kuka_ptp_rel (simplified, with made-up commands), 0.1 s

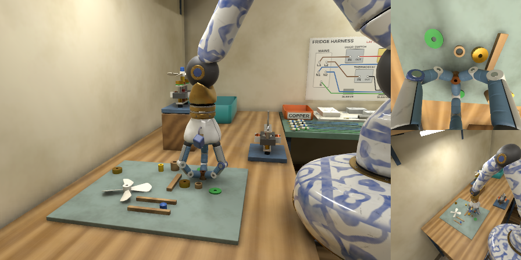R joints 15 32 10 122 -12 27 18, 444 -45 15, 1 0 -100, 97 -25 1, 12, tips 0 -15 132, 12 7 132, -12 7 132. Torso joints 491. Base. Camera 211 558 290, 37 -90 -24, -92 -38 -1

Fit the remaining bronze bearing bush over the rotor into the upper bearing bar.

PTP_REL {A1 0.58, A2 -1.40, A3 0.45, A4 0.18, A5 0.43, A6 1.21, A7 -0.56}
GRIP(0.0)
